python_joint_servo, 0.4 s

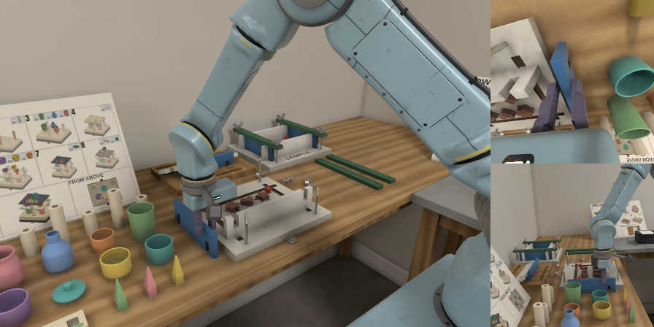R joints -33 41 -5 104 -5 40 13, 507 250 853, 0 0 -100, -1 100 0, 19. Torso joints 498. Camera -42 525 1251, 75 -53 -39, -58 -82 -1
arm.servo_j([-0.569, 0.719, -0.085, 1.818, -0.079, 0.703, 0.230])
arm.gripper.move(0.019)
torso.move(0.498)

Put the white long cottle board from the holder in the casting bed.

arm.servo_j([-0.571, 0.666, -0.097, 1.779, -0.117, 0.794, 0.208])
